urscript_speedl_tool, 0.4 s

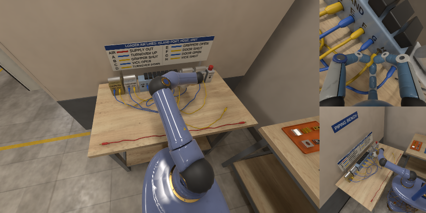R 142 644 731, -33 72 61, 84 -7 53, 10, tips 0 -14 132, 9 5 132, -12 7 132. Base. Head -12 52. Camera 710, 0 79 62, 100 0 0

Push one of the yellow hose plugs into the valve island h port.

speedl(in_tool([0.005, 0.005, 0.007, 0.00, 0.00, 0.00]), a=5)
rq_move(255)
set_thumb([0.000, 0.000, 0.000])
set_index([0.000, 0.000, 0.000])
set_middle([0.000, 0.000, 0.000])
set_base([0.000, 0.000, 0.000])
set_head([0.00, 0.00])
